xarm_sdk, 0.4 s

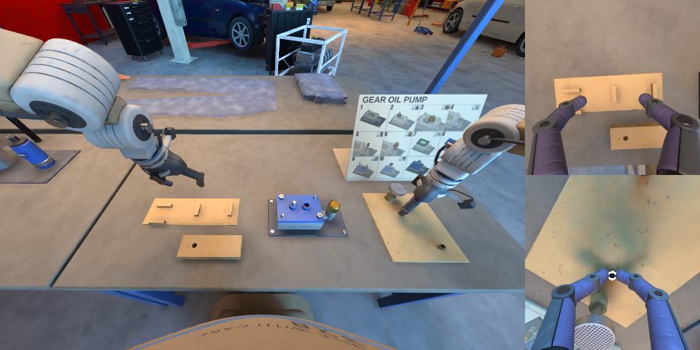R 399 -457 23, 0 0 -100, -61 79 0, 8, tips 0 -13 146, 0 12 146. L 410 215 143, 31 0 -95, -2 -100 -1, 72, tips 0 45 146, 0 -44 147. Base. Head 0 48. Camera 107 -1 518, 67 0 -75, 0 -100 0
right.set_servo_cartesian([398.9, -457.1, 23.3, 179.9, 0.0, -142.4])
right.set_gripper_position(52)
right.move_thumb(0.0, -12.7, 145.6)
right.move_index(0.0, 11.5, 146.3)
left.set_servo_cartesian([410.5, 215.3, 143.3, -179.6, -17.9, -1.3])
left.set_gripper_position(483)
left.move_thumb(0.0, 44.5, 146.0)
left.move_index(0.0, -43.7, 146.8)
base.move(0.0, 0.0, 0.0)
head.move(0.1, 48.0)

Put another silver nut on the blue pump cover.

right.set_servo_cartesian([399.1, -455.5, 35.1, 179.8, 0.0, -141.4])
right.set_gripper_position(0)
right.move_thumb(0.0, -1.8, 141.6)
right.move_index(0.0, -4.6, 138.8)
left.set_servo_cartesian([410.7, 215.1, 143.3, -179.7, -17.9, -1.3])
left.set_gripper_position(481)
left.move_thumb(0.0, 44.4, 146.0)
left.move_index(0.0, -43.6, 146.9)
base.move(0.1, 0.2, 0.0)
